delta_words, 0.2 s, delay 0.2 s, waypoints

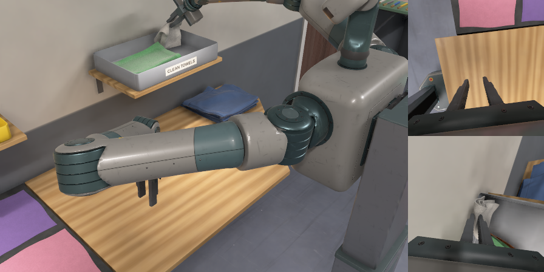R -132 535 1624, -49 62 61, 55 76 -33, 11. L -177 863 936, -5 100 4, -73 -7 68, 42. Base. Camera 1015, 0 56 83, 100 0 0

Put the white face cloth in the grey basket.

R right 37 down 23 near 30 tipnear 1 tipright 2 close 2 L right 1 B499500500
